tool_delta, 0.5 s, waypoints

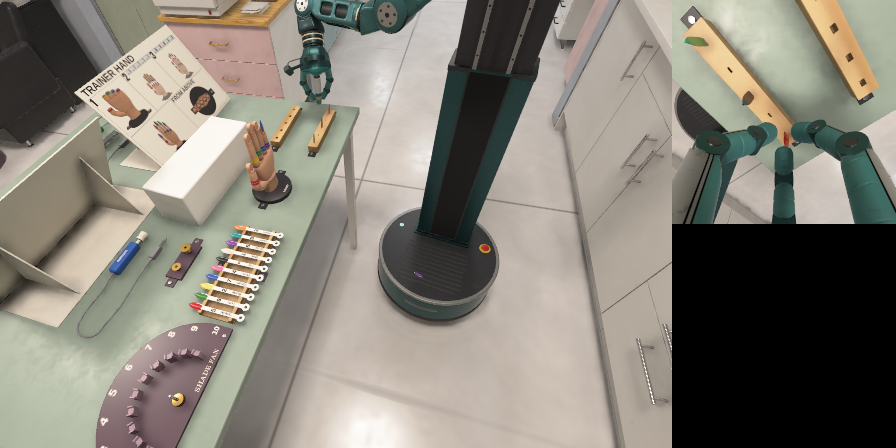R -101 591 981, -3 100 2, -11 -2 99, 17, tips 0 -16 153, 15 8 153, -15 8 152. Base. Camera 1556, -6 79 61, 100 7 0

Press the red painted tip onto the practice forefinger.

R464522541498505485499t500500500i500500500m500500500
